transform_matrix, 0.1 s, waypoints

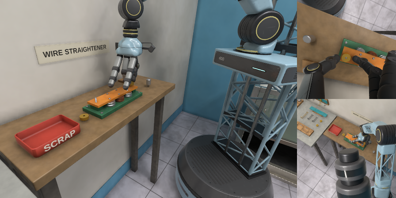R 635 -78 75, 2 3 -100, 57 82 3, 36, tips 0 -31 176, 30 122 160, 0 28 178, -30 122 160. Camera 785 585 307, -31 -85 -43, -95 32 4
matrix: -0.820 0.572 0.015 0.635 0.572 0.820 0.030 -0.078 0.005 0.033 -0.999 0.075; gripper: 0.036; thumb: 0.000 -0.031 0.176; index: 0.030 0.122 0.160; middle: 0.000 0.028 0.178; ring: -0.030 0.122 0.160

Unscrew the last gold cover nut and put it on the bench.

matrix: -0.487 0.873 0.027 0.635 0.874 0.486 0.020 -0.078 0.005 0.033 -0.999 0.074; gripper: 0.037; index: 0.030 0.127 0.156; ring: -0.030 0.126 0.156
